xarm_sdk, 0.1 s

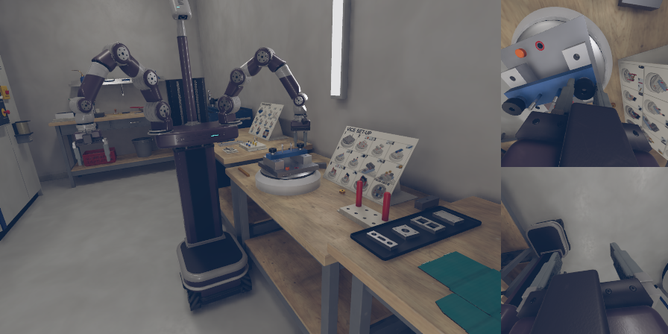R 269 -479 255, 0 0 -100, 0 -100 0, 94. L 330 472 198, -1 0 -100, 47 88 -1, 38. Base. Camera 1553 -272 537, -89 34 -30, 37 93 -6
right.set_servo_cartesian([269.2, -479.0, 254.7, -179.9, 0.1, 0.0])
right.set_gripper_position(850)
left.set_servo_cartesian([329.6, 472.3, 198.0, -179.6, -0.2, 151.8])
left.set_gripper_position(342)
base.move(0.0, 0.0, 0.0)

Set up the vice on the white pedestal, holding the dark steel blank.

right.set_servo_cartesian([269.4, -479.0, 254.6, -180.0, 0.0, 0.0])
left.set_servo_cartesian([329.7, 471.9, 198.1, -179.5, 0.3, 122.4])
left.set_gripper_position(253)
base.move(-0.2, 0.0, 0.0)
